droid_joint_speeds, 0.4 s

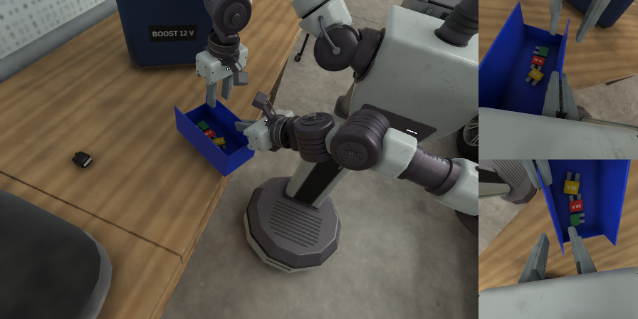R joints 18 129 -11 137 -67 32 68, 259 -431 1070, 0 0 -100, 91 -41 0, 36. L joints 95 -15 -91 91 -33 10 -92, 289 -365 1048, -34 -74 -57, -91 42 0, 2. Torso joints 702. Camera 711 -260 1512, -57 -11 -81, -37 92 14

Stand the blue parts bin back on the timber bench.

[-0.08, -0.19, -0.12, 0.09, 0.03, -0.30, 0.08, 0.65, 0.00, 0.01, 0.00, 0.01, 0.00, 0.00, 0.00, 1.00, 0.000]
